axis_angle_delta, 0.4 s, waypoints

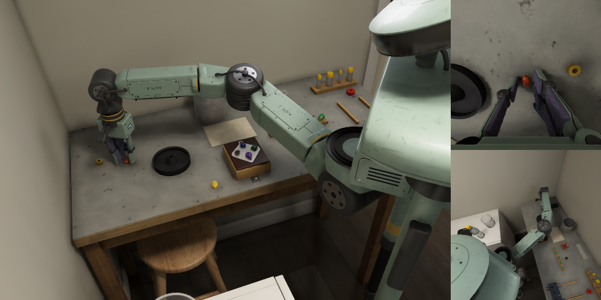R 870 3 843, 0 0 -100, 98 18 0, 28. Base. Camera 180 634 1593, 37 -67 -65, -90 -44 -6

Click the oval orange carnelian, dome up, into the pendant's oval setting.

position: 0.0 0.0 0.0; rotation: -0.17 -0.48 0.86 0.1; gripper: 0.0
base: 0.0 0.0 0.0
